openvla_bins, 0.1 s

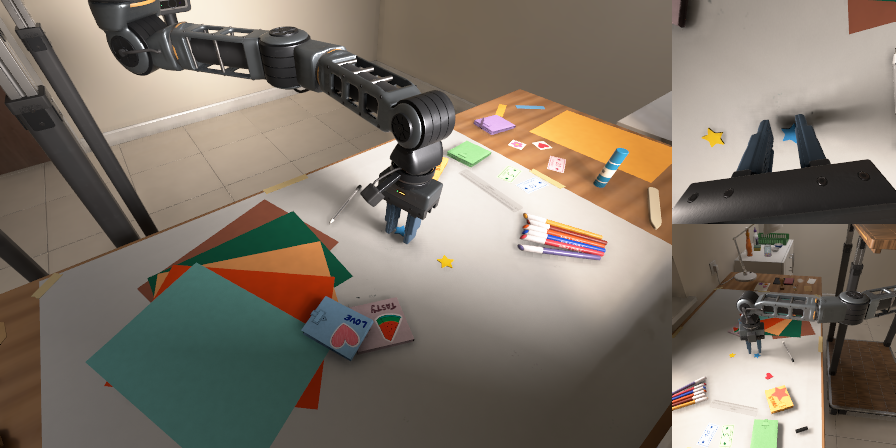R 123 12 618, 1 71 71, -75 -47 47, 30. Camera 468, -2 -71 -71

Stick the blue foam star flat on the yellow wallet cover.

128 127 127 128 122 123 125
